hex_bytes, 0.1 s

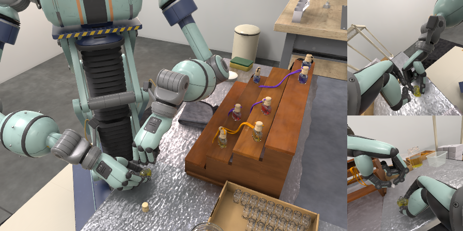R -89 593 532, 68 62 40, 51 1 -86, 6, tips 15 33 124, 16 61 126, 7 45 63, -10 43 56. L -74 536 528, 0 100 0, 53 0 85, 0, tips 18 -35 106, 19 -54 108, 6 -45 67, -10 -41 59. Camera 609, -1 59 81, 100 1 0

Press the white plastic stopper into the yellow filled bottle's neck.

7F8801805800800800FFF800800800800800800800800800800800800805800844800800800FFF800800800800800800800800800800800800
